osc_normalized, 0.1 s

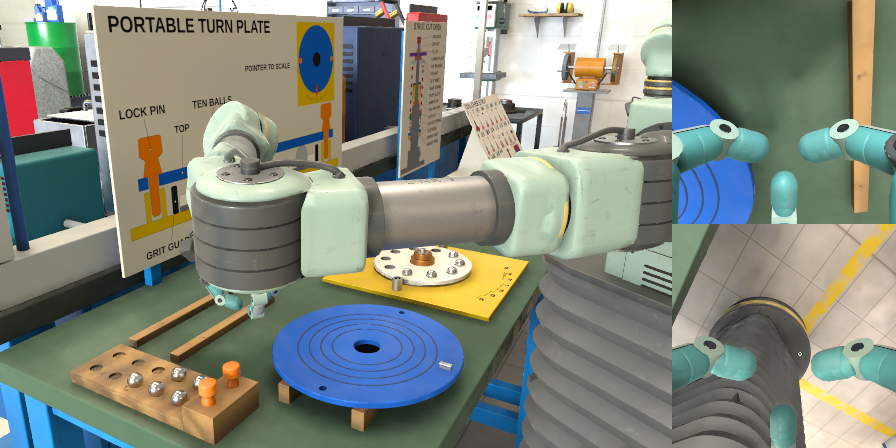R 342 -313 169, 0 0 -100, -83 -56 0, 40, tips 0 -28 133, 24 14 133, -24 13 133. L 390 477 61, 0 -2 -100, 64 77 -1, 23, tips 0 20 132, 17 -10 132, -17 -10 132. Base. Camera -299 743 424, 82 -48 -31, -50 -87 1

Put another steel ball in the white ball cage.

[0.000, 0.000, 0.000, 0.000, 0.000, 0.000, 0.44, 0.000, 0.000, 0.000, 0.000, 0.000, 0.000, 0.000, 0.000, 0.000, -0.030, 0.144, -0.001, -0.008, -0.010, 0.036, 0.67, 0.000, 0.000, 0.000, 0.000, 0.000, 0.000, 0.000, 0.000, 0.000, 0.000, 0.000, 0.000]
